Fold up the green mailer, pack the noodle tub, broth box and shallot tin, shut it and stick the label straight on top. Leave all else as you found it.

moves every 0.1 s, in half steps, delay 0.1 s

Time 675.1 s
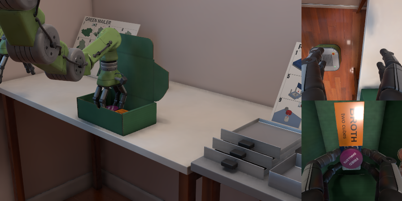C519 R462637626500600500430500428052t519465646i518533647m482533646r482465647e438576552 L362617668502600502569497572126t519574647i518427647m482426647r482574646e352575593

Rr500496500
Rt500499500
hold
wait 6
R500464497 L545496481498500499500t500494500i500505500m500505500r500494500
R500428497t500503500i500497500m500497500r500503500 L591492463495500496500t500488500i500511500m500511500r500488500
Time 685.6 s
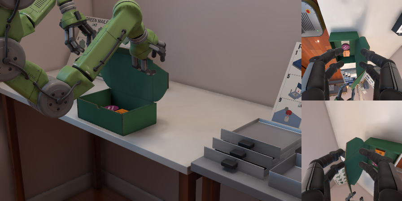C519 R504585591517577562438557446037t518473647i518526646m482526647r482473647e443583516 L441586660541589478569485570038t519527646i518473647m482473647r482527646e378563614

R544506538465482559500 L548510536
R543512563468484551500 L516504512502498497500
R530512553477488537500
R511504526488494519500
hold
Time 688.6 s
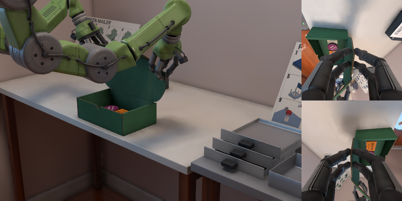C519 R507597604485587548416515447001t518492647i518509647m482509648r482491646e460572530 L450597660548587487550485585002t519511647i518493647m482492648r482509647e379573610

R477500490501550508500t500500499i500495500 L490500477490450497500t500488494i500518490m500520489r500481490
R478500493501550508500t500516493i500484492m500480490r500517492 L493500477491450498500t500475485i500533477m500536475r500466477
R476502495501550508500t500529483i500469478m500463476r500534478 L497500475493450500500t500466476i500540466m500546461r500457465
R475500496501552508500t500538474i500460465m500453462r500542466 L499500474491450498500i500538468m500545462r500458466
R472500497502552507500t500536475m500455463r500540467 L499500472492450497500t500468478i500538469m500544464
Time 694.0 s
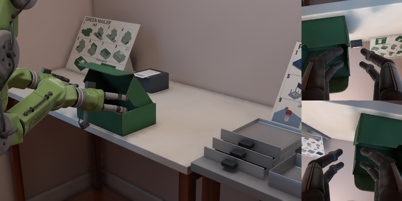C519 R474615578567537565426521564041t518472647i518528646m482528647r482472646e411591463 L425616625561542567432483572040t519528647i518472647m482472646r482528646e315590555

R529454492443476489500 L494490518484524558500
R525444497440470487500 L495490516481530561500
R522434501438464486500 L495490516480536563500
R520424510437458490500 L497490518481540561500
R515418519438458493500 L500494520479544557500
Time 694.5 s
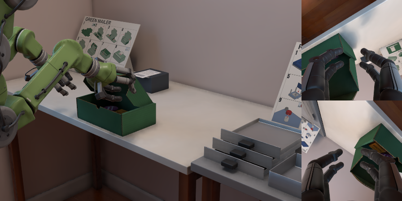C519 R480600576554564554418555517041t518472647i518529646m482529647r482471646e411593483 L423615629541581542473467591040t519528647i518472647m482472646r482528646e339589560

R513414532438456498500t500494500i500506500m500506500r500494500 L509498524480552545500
R509416547439456504500t500488500i500511500m500511500r500489500 L519502532478562529500
R501426568445454506500t500488500i500512500m500512500r500489500 L528506539477568517500
R487448590454452508500i500508500m500508500 L534510544477570513500
R470470603460454510500 L540512546479572511500
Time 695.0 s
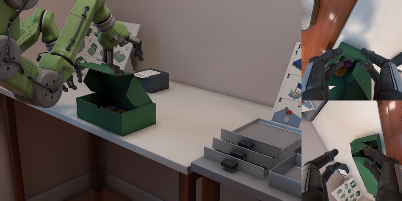C519 R481582591534588534423546456064t518460647i518540646m482540647r482461646e431576518 L429617636531595504533485593040t519528647i518472647m482472646r482528646e360583580

R454482606466456509500 L543514546477572510500
R443490605473466509500e511418588 L551516552481558508500e547470561
R435500599482484511500 L564522561489536504500e578458592
R425506591487496510500 L558520552495518504500e564466571
R417512585490500510500 L529510525e532484534
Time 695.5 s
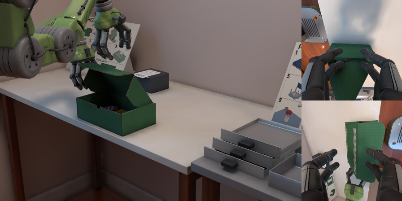C519 R466580618518597518432525431066t518459647i518541646m482541647r482460646e434557542 L443621650521595478570501572040t519528647i518472647m482472646r482528646e380571604

R433512562494500508500 Le506502505
R462504527 L496500495
hold
R501500496
hold
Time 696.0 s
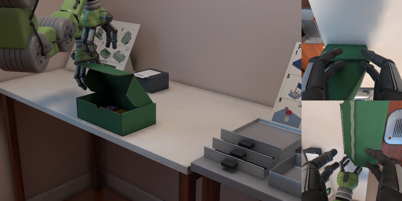C519 R457582626515598515432521430066t518459647i518541646m482541647r482460646e432555549 L443622650521596479570500572040t519528647i518472647m482472646r482528646e381571604

hold
hold
R501498498
hold
hold
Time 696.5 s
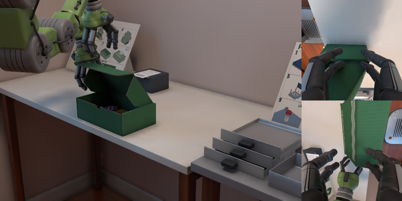C519 R457582626515598515432521430066t518459647i518541646m482541647r482460646e432555549 L444622650521596479570500572040t519528647i518472647m482472646r482528646e381571604

hold
hold
R493526487491500508500 L506510489
R487554480483500515500 L509520482
R488566483481500518500 L507522485
R493560490485500516500 L503516492
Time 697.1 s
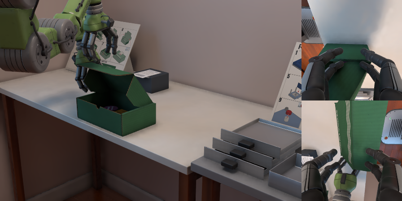C519 R455589624508599508431511429066t518459647i518541646m482541647r482460646e433556550 L445625648521596479570500572040t519528647i518472647m482472646r482528646e381573603

R491556488490500510500 L501516496
R488552483 L501522496r500500501
R481550478508500493500 L498524496m500501501
R481544478517500485500 L498526496m500502502
R491542488519500482500 Lr500501502
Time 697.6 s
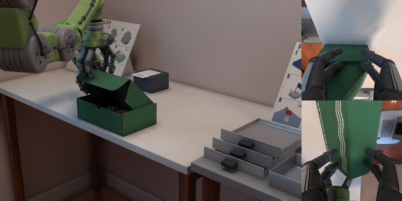C519 R452603620505600505430507429066t518459647i518541646m482541647r482460646e431567544 L445625648522595479570499572040t519528647i518472647m482471645r482527646e381573604

R505542504517500485500 Lr500502502
R519544517506500495500 Lm500502502
R525546524496500505500 Lm500502502
R513550513500500500500
R495550494509500492500 Lm500503503r500502502
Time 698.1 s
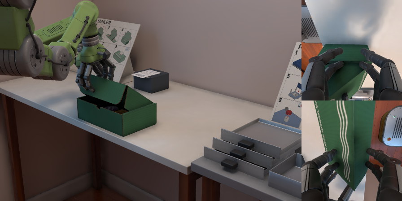C519 R453613622511599511431516429068t518459647i518543646m482543647r482460646e431573543 L445625648523595479570499572040t519528647i518472647m482471646r482527646e381573604

R478540476513500487500i500497501m500497500r500500501
R471526468511500488500t500504500i500494500m500494500r500507500 L498528493
R470522467511500488500t500509499i500491499m500491499r500513499 Lr500503502
R470524470514500488500 L499526494
R475524473511500488500t500508499i500493499m500493499r500512499 L499508494m500503502r500503501
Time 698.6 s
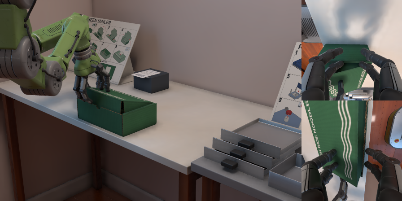C519 R449621617521596521433529432063t518459646i518538646m482539647r482459646e425582531 L445625648522595478570500572040t519528647i518472647m482471647r482527647e381572604

R481520478508500493500t500504500i500496500 L498488496
R486518482506500495500i500496500m500496500r500506500 L496470499m500502501r500503501
R486516482506500495500i500497500m500497500 L489456502m500500499r500500499
R483518482505500494500t500494501i500508501m500508501r500493501 L476454505m500499498r500499499
R485520483504500495500t500492501i500510501m500510501r500491501 L470460507m500498498r500498499
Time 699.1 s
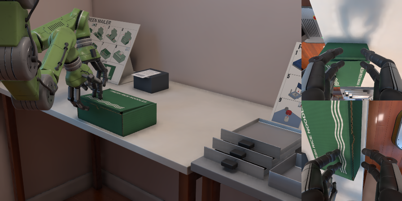C519 R445626613528592529436540435048t518467646i518531646m482531646r482466646e422588520 L444620649521596479570500572040t519528647i518472647m482475648r482530648e381571603

R490514490r500491501 L478476506m500498499
Rr500494500
Rt500499500
Rr500499500
Rr500502500
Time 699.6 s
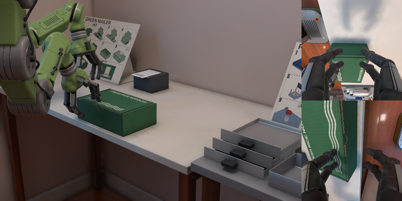C519 R443629611530590530437543436066t518459647i518541647m482541647r482455647e421589517 L440615650521596480570500572040t519528647i518472647m482473647r482528647e379569604

Rr500503500
Rr500504500
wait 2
Rt500501500r500504500 L500498497
Rr500504500
Rr500504500
Rr500505500
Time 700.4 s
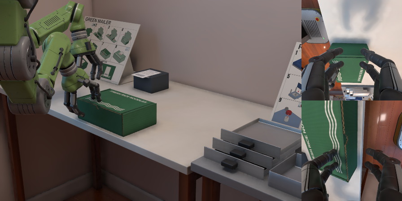C519 R443628611530590530437543436066t518459647i518541647m482541647r482457647e421589517 L440615650521596479570500572040t519528647i518472647m482473647r482528647e379569604

hold
R503480492499500502500 L513496515509492494500t500495500i500505500m500505500r500494500
R511442486496500505500r500505500 L538490542527474488500
R530428470492500507500r500501500 L561488559541460483500t500495500i500505500m500505500r500494500
R556452442490500510500r500498500 L572490560545456481500t500497499i500504499m500504499r500495499
R574478423487500510500 L576496555549464479500t500488496i500516495m500516495r500484494
